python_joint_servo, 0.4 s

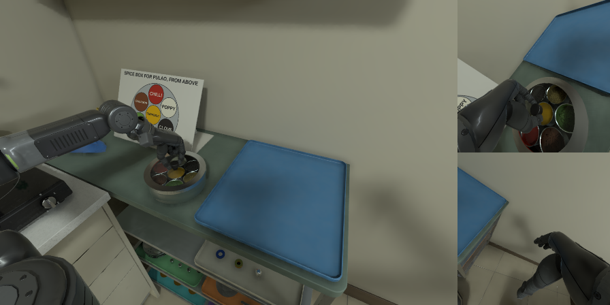R joints 105 58 -71 127 -101 96 -114, 404 -206 234, 0 0 -100, 100 0 0, 96, tips 15 -12 123, 21 106 124, 4 106 125, -13 107 122, -28 104 102. L joints 88 97 -85 107 95 -54 -7, 397 483 86, 0 1 -100, -97 26 0, 12, tips 16 -27 124, 15 -63 125, 7 -46 63, -10 -42 56, -22 -42 51. Torso joints 295. Base. Camera 83 51 501, 66 46 -60, 56 -83 -2
right.servo_j([1.835, 1.008, -1.246, 2.214, -1.768, 1.674, -1.983])
right.gripper.move(0.096)
right.move_thumb(0.015, -0.012, 0.123)
right.move_index(0.021, 0.106, 0.124)
right.move_middle(0.004, 0.106, 0.125)
right.move_ring(-0.013, 0.107, 0.122)
right.move_little(-0.028, 0.104, 0.102)
left.servo_j([1.530, 1.702, -1.478, 1.862, 1.652, -0.939, -0.127])
left.gripper.move(0.012)
left.move_thumb(0.016, -0.027, 0.124)
left.move_index(0.015, -0.063, 0.125)
left.move_middle(0.007, -0.046, 0.063)
left.move_ring(-0.010, -0.042, 0.056)
left.move_little(-0.022, -0.042, 0.051)
torso.move(0.295)
base.move(0.000, 0.000, 0.000)

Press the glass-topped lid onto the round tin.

right.servo_j([1.835, 1.005, -1.247, 2.211, -1.769, 1.675, -1.983])
left.servo_j([1.499, 1.699, -1.510, 1.854, 1.651, -0.878, -0.138])
left.gripper.move(0.000)
left.move_thumb(0.019, -0.058, 0.112)
left.move_index(0.021, -0.032, 0.111)
left.move_middle(0.007, -0.045, 0.063)
left.move_ring(-0.010, -0.043, 0.056)
left.move_little(-0.021, -0.042, 0.051)
